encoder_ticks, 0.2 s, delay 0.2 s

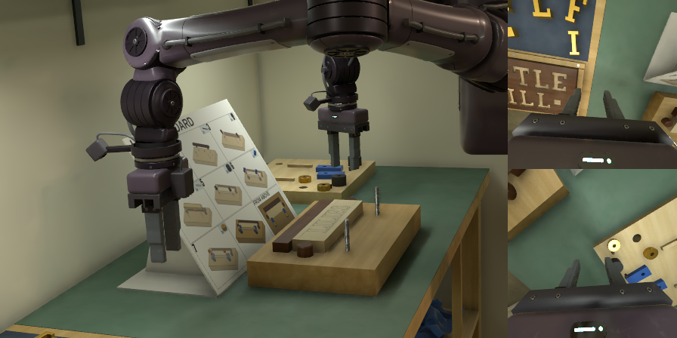R joints 124 67 -133 115 -74 7 -104, 414 -328 97, 0 0 -100, 86 -52 0, 47. L joints 119 57 -126 82 -81 16 111, 516 419 146, 0 0 -100, 0 -100 0, 42. Torso joints 750. Base. Camera 31 1461 514, 31 -92 -22, -95 -30 -6
3463,2805,533,3360,1202,2128,864,47,3398,2701,616,2975,1125,2235,3307,42,750,0,0,2048

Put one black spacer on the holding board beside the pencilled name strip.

3487,2902,507,3200,1155,2121,715,47,3397,2700,616,2975,1126,2234,3307,42,751,0,0,2048
